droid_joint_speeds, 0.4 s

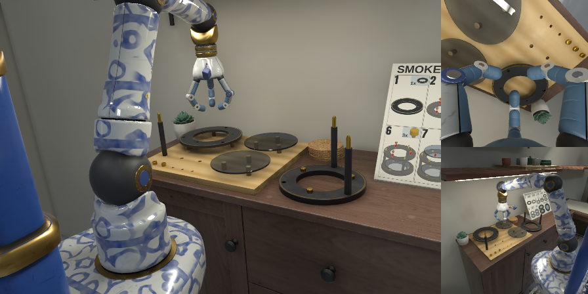R joints -8 18 9 88 -3 74 -77, 506 116 171, 0 0 -100, -7 100 0, 42, tips 0 -29 133, 25 14 133, -25 14 133. Torso joints 406. Base. Camera -363 -544 431, 76 56 -33, 57 -82 -9

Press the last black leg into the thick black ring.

[-0.41, 0.13, 0.15, -0.17, -0.07, 0.05, 0.56, 0.70, 0.000, 0.000, 0.000, 0.000, 0.000, 0.000, 0.000, 0.000, 0.000, 0.000, 0.000, 0.000, 0.000]
